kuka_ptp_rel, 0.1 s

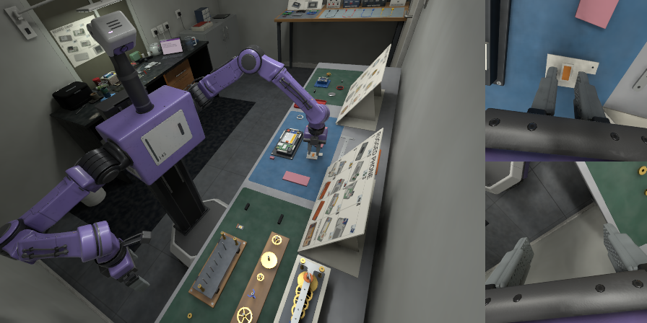R joints 148 99 43 127 43 130 -91, 368 -390 142, 0 0 -100, 97 -25 0, 94. L joints 129 24 -4 80 -1 -55 -69, 553 421 36, 0 0 -100, 95 30 0, 26. Torso joints 712. Base. Camera 836 -328 801, -50 49 -71, 79 60 -14

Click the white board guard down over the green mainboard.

L: PTP_REL {A1 -0.36, A2 0.04, A3 0.07, A4 -0.11, A5 -0.08, A6 0.28, A7 -0.10}
